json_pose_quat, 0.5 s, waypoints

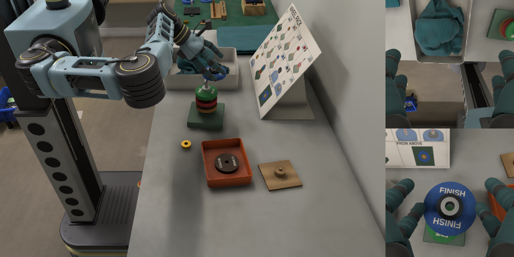R 504 -29 224, 71 -1 -70, -1 -100 0, 83, tips 18 -50 131, 19 49 131, -19 42 134, -19 -41 134. L 479 233 397, 0 0 -100, 0 -100 0, 112, tips 19 66 131, 19 -66 131, -19 -66 131, -19 66 131. Base. Camera 456 -877 716, -3 75 -66, 100 1 -3
{"right": {"position": [0.504, -0.029, 0.224], "rotation": [0.002, 0.923, -0.003, 0.385], "gripper": 0.083, "thumb": [0.018, -0.050, 0.131], "index": [0.019, 0.049, 0.131], "middle": [-0.019, 0.042, 0.134], "ring": [-0.019, -0.041, 0.134]}, "left": {"position": [0.479, 0.233, 0.397], "rotation": [0.000, -1.000, 0.000, 0.001], "gripper": 0.112, "thumb": [0.019, 0.066, 0.131], "index": [0.019, -0.066, 0.131], "middle": [-0.019, -0.066, 0.131], "ring": [-0.019, 0.066, 0.131]}, "base": [0.000, 0.000, 0.000]}

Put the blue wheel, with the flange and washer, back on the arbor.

{"right": {"position": [0.478, -0.016, 0.208], "rotation": [0.000, 0.924, -0.005, 0.382], "thumb": [0.018, -0.049, 0.131], "index": [0.019, 0.050, 0.131], "middle": [-0.019, 0.031, 0.134], "ring": [-0.019, -0.030, 0.133]}, "left": {"position": [0.479, 0.232, 0.397], "rotation": [0.000, -1.000, 0.000, 0.000]}}
